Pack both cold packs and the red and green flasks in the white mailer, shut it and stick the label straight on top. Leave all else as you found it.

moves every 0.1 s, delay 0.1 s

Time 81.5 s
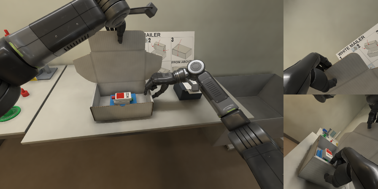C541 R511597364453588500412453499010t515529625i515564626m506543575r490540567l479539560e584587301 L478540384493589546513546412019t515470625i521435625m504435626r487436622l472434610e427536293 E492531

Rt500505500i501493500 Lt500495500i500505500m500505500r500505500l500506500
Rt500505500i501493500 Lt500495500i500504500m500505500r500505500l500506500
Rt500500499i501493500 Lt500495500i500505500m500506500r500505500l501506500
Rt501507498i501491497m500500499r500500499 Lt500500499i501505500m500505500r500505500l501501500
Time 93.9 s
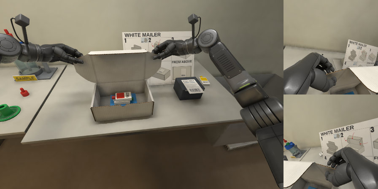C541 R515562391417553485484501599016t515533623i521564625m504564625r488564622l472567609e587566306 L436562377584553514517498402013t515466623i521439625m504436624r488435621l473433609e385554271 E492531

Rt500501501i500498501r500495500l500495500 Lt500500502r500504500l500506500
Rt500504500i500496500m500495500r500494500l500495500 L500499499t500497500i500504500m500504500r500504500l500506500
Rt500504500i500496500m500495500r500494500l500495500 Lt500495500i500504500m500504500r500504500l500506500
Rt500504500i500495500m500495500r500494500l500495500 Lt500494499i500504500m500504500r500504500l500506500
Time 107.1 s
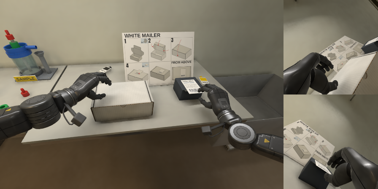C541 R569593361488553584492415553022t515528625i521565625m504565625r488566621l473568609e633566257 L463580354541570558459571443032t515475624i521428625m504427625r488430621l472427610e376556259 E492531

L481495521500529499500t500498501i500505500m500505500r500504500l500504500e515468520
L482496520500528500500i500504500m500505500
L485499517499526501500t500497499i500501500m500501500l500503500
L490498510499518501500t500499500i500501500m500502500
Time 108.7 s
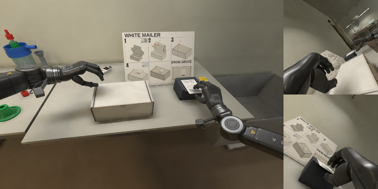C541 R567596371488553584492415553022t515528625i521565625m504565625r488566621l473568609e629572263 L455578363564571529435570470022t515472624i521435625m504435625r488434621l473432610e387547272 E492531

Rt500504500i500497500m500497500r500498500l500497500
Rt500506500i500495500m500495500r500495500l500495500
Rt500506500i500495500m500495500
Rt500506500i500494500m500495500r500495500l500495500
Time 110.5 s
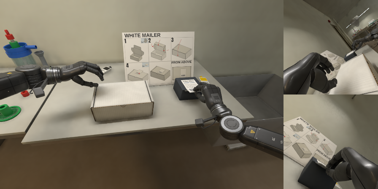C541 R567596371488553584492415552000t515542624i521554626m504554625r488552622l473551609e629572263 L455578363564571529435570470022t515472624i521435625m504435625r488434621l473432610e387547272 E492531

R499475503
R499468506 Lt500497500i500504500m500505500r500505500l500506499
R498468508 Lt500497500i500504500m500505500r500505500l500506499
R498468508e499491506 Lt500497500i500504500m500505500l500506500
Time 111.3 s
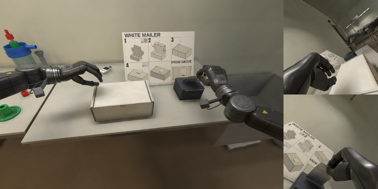C541 R565572375488553584492415553000t515543624i521553626m504554625r488548620l473551609e629564266 L455578363564571529435570470005t515466624i521444625m504446625r488445622l473445609e387547272 E492531

R447477489500500501500e481507533 Lt500496501i500504500
R436482489e473511542 Li500503500
R436486490500500501500t501513495r500501500e466511545 Lt500495500
R438490489e462511544 Lt500497500m500501500
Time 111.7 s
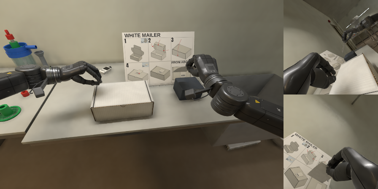C541 R544563371487553584493415553000t515543624i521553626m504554625r488548620l473551609e619568282 L455578363564571529435570470000t515462625i521449626m504449625r488449622l473447609e387547272 E492531

R440496488500500501500e458512541 Lt501493497i500504498m500502499
R444502490e456514536 Lt501487495i499507497m500503498
R446506491500500501500e454514532 Lt502482493i499510496m500504498
R446510490500500501500e452514529 Lt501492497i499505498m500502499
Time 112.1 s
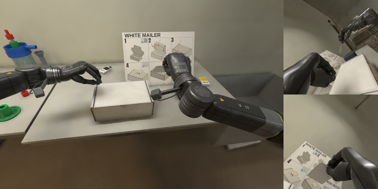C541 R519562367487553584494415553000t515543624i521553626m504554625r488549620l473551609e601574297 L455578363564571529436571471000t515458624i521449625m504451624r488449622l473447609e387547272 E492531

R447509490e450513525 Lt501498499i500503499m500500501
R447509490500500501500e449512520 Li500503499
R447509491500500501500e448511516 Lt501498499
R447508491e448509513 Lm500500499
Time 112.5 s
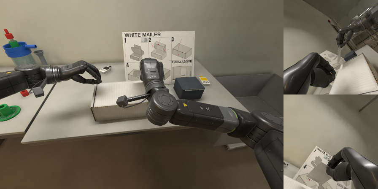C541 R496567362486553584495415553000t515543624i521553626m504554625r488549620l473551609e580578306 L455578363564571529436571470000t515459624i522449626m504450625r488449622l473447609e387547272 E492531

R451509491500500501500e450508509 L501499499
R469505493 Li499502499
hold
R501499499
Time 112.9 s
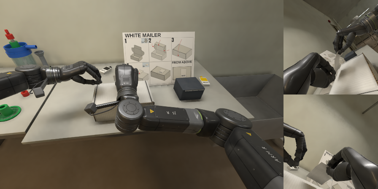C541 R480570360486553584496415553000t515543624i521553626m504554625r488549620l473551609e566581308 L455578363564571529436571470000t515459624i521449625m504450624r488449622l473447609e388547272 E492531

hold
hold
hold
hold
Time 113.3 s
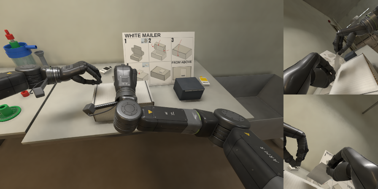C541 R480570360486553584496415553000t515543624i521553626m504554625r488549620l473551609e566581308 L455578363564571529436571471000t515459624i521449625m504450624r488449622l473447609e387547272 E492531

R502499499
Ri499490496
R502499500
hold
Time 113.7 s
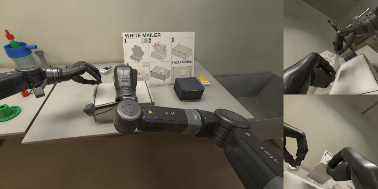C541 R480570360486553584496415553000t515543624i520553626m504554625r488549620l473551609e566581308 L455578363564571529436571470000t515459624i521449625m504450624r488449622l473447609e387547272 E492531

hold
hold
R501501499501499497500
R500505499501498495500 L503499499
R501512496 L511499500
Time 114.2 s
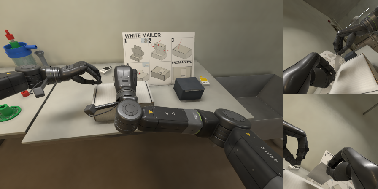C541 R480571360486553584492415552000t515543624i520553626m504554625r488549620l473551609e567581308 L455578363564571529436571470000t515459624i521449625m504450624r488449622l473447609e387547272 E492531

R502518492500499499500 L521498501
R503522487e504511496 L526498502
R504522485 L528499502
R503523486 L533503503
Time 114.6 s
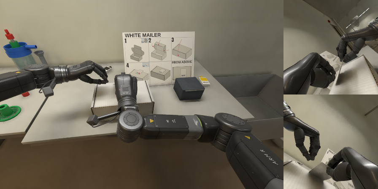C541 R481580355486553584491415552000t515543624i520553626m504554625r488549620l473551609e569585306 L464578364564571529436571470000t515459624i521449625m504450624r488449622l473447609e390547275 E492531

R502522489 L537507504
R502514494 L531516504
R501505498i500489495 L522523503
L510525501
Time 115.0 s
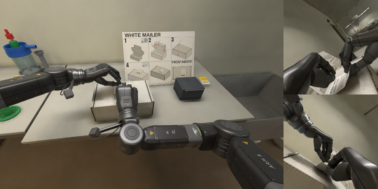C541 R481586353486553584491415552000t515543624i520553625m504554625r488549620l473551609e569589304 L477585366564571529435570470000t515459623i521449625m504450624r488449622l473447609e396551280 E492531

L504524499
L500522499
Rt501510496i500492497m500497499 L501524498t501494498i500507498m500503499
R501497498t500504499i500498499m500499500 L502520499t501492497i499512496m501505498
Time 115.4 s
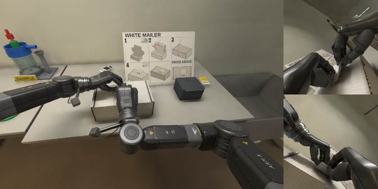C541 R481587354486553584491415552000t515542624i521553625m504554625r488550621l473551609e569589305 L477592367565570530436571471000t515450620i522444627m503448625r488449622l473447609e397557281 E492531

Rt500500499i500501500m500501500r500501500l500501500 Lt501496498m501507498r500504500l500503500
Rt500499500i499502500m500502500l500502500 Lt501502501i498511497m501506499l500504500
Ri500503500m500503500r500503500l500503500 Lt500504502i498509497m500505499
Rt500500499i500503500m500503500r500503500l500503500
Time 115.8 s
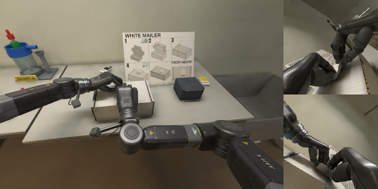C541 R481587354486553584491415552002t515538625i521555625m504556625r488551621l473553609e569589305 L477592367565569530437572472000t515451621i522445627m504448625r487452622l473450609e397557282 E492531

Rt500496499i500506500m500506500r500508500l500506500
Rt500495499m500504500r500508501l500507500
Rt500496499r500507501l500506500
Rt500498499l499506500
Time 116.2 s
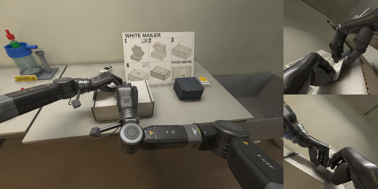C541 R481587354486553584491415552014t515531624i521560625m504561625r488559621l473560609e569589305 L477592367565569531437572472000t515451621i522445627m503448625r487452622l473451609e397557282 E492531

hold
R501498498
R501498496t500502499 Lt501502501i499510497
R502498495
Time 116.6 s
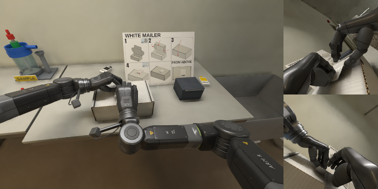C541 R481587353486553584491415552016t515529624i521561625m504561625r488561622l472564609e569590305 L477592367565569531437572472000t515451621i522445627m503448625r487452622l473451609e397557282 E492531

R502498494t500504499
R502498493t500505499
R502497491e500497501
R502496489t499506499
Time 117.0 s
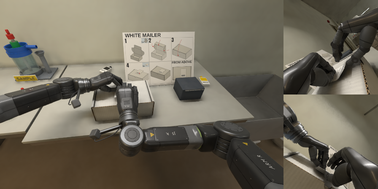C541 R482587352486553584491415552015t516530624i521561625m504561625r488561622l472564609e570590305 L477592367565569530437572472000t515451621i522446627m503448625r487452622l473451609e397557281 E492531

R502495489
R501495490t499506499
L502516499
Rt500501500
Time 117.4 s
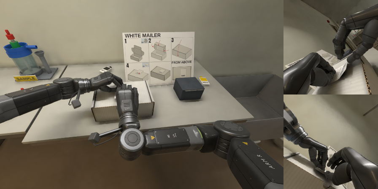C541 R481586349486553584491415552010t515536624i521561625m504561625r488561622l472564609e569590305 L477592367565569531437572472000t514451621i522446627m503448626r487451622l473451609e397558282 E492531

Rt500498500
Rt500497500
R501500501
hold
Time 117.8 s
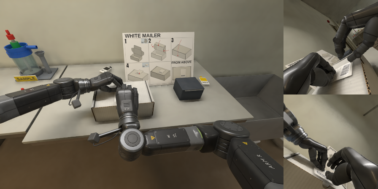C541 R481586349486553584491415552012t515533624i521561625m504561625r488561622l472564609e569590305 L477592367565569531437572472000t514451621i522446627m503448626r487451622l473451609e397558282 E492531

R502501502
hold
hold
hold
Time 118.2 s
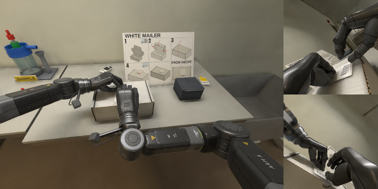C541 R482586349486553584491415552012t515533624i521561625m504561625r488561622l472564609e570590305 L477592367565569531437572472000t514451621i522446627m503448626r487451622l473451609e397558282 E492531

R506493491 L502508499
R514486482t500499500i500501500m500501500r499502500l500501500 L502502501
R527481481 L500501508
R538480485t500496500i500504500m500504500r500504500l500503500e533488496 L498501517r500501499
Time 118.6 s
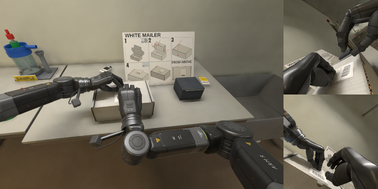C541 R487581343486553584491415552014t515532624i521561625m504561625r487562622l472565609e574589304 L477591368565570529436571471000t514453622i522447626m503450626r487453622l473451609e398556282 E492531

R545480495t500493500i500507500m500507500r500506500l500506500e543483493 L497502522
R546482504499500500500t501496500i500504500m500504500r500503500l500503500e548481489 L498503521
R546484509498500499500t501493500i500507500m500507500r500507500l500507500e549481484 L498504513
R546484512498500499500t500497500i500503500m500503500r500503500l500503500e549480479 L499504503
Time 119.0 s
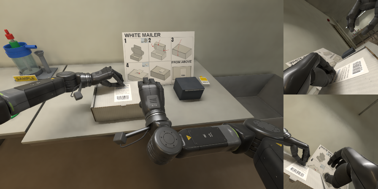C541 R506574344486554583491416553026t515527624i521567625m504567625r487568622l472570609e593581299 L476591375565570529436571471000t515453622i522447626m504450625r487453621l473451609e405557286 E492531

R546484513498500500500t500492500i500508500m500508500r500508500l500508500e548478475 L500504491
R545485512498500500500t500497500i500503500m500503500r500503500l500503500e545478472 L502505480
R545484512t500492500i500507500m500507500r500507500l500507500e542477469 L503505473
R542484511499500500500t500489500i500510500m500510500r500511500l501507500e537478468 L504505471e481497487
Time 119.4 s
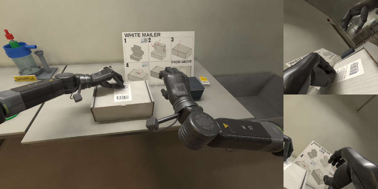C541 R525568349486556581490417556039t515520624i521574625m504574625r487574622l472576609e613572287 L477591369564570530436571471000t514452621i522447626m503449626r487453621l473451609e399556282 E492531

R526490507t500484500i500515500m500515500r500515500l500514499 L504505473e484498488
Rm500512500r500512500l500511499 L504505475e486500489
R500500500 L503505476e487502489
Rl500502500 L502505477e488502490
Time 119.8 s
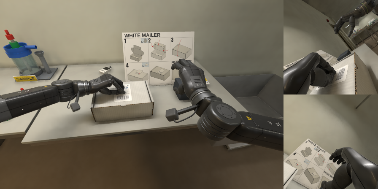C541 R532566352486557581490418556068t515505624i521588625m504589625r487589622l472590608e619568282 L479592360564570530436571471000t514453622i522447626m503449626r487453621l473451609e392556278 E492531

Rl500501500 L503505476e488502489
L504505477e489502490
L503504484e494502494
Le498502498
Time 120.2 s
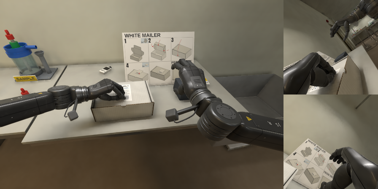C541 R532566352486557581490418556070t515504624i521589625m504589625r487590622l472592608e619568282 L480592352564570530436571471000t514452621i522447626m503449626r487453621l473451609e388556274 E492531

hold
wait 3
R499498498
hold
hold
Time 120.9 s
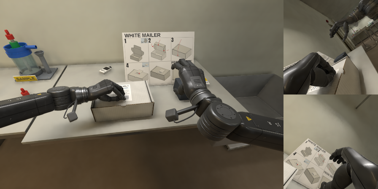C541 R532565351486557581490418556070t515504624i521589625m504589625r487590622l472592608e619568282 L480592352564570530436571471000t514453622i522447626m503449626r487453621l473451609e388556274 E492531

R499499499
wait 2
L498486498
L494469497500499500500
L482461493501494499500t502501500i499504498m500500499r500497501l499497500
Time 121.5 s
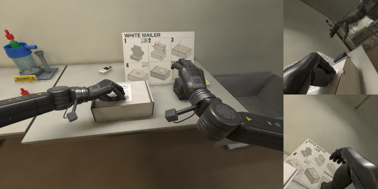C541 R532565351486557581490418556070t515504624i521589625m504589625r487590622l472592608e618568282 L479588352564571529436571470000t514454622i522448626m504451625r487453621l473451609e387552272 E492531

L468470488502488498500t501504502i499498500m500497500r500494501l499495500
L456477484503484497500t501511502i500492500m500491500r500492500l500488500
L452482483504482496500t501505502i500496500m500495500r500494500l500495500
L450485483504480496500t501508501i500493499m501492500r500491500l501494500
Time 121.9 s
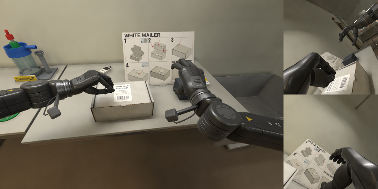C541 R532565351486557581490418556070t515504624i521589625m504589625r487590622l472592608e619568282 L465576347560567543444574462001t514461624i521446626m503445625r487447621l472443609e374551255 E492531

L451486483503480496500t500502500i500498499m501498500r500496500l500498500
L450485482503480496500t500507500i500493500m500494500r500493500l500493500
L452485483504481497500t500502500i500498500m500499500r500498500l500497500
L453486484504481497500t500507500i500493500m500494500r500493500l500493500
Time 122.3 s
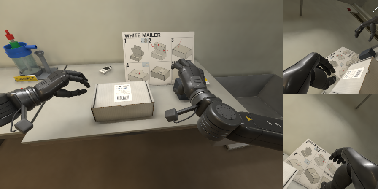C541 R532565351486557581490418556070t515504624i521589625m504589625r487590622l472592608e619568282 L444570341548562563462579452012t515467624i521440625m504440625r487439621l472437609e366560234 E492531

L457487485503482497500t500510500i500490500m500490500r500490500l500491500
L471490490502488498500t500515500i500485500m500485500r500486500l499485500e497505474
L489494496t500517500i500483500m500483500r500484500l500485500e499498491
Lt500515500i500486500m500486500r500486500l500486500
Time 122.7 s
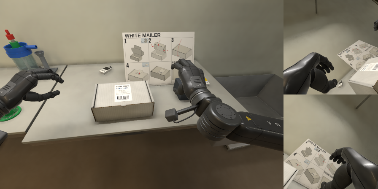C541 R532565352486557581490418556070t515504624i521589625m504589625r487590622l472592608e619569283 L428566337535558574475582448037t515479625i521427626m504427625r487427621l472425610e364563223 E492531

hold
Lm500496500
hold
hold
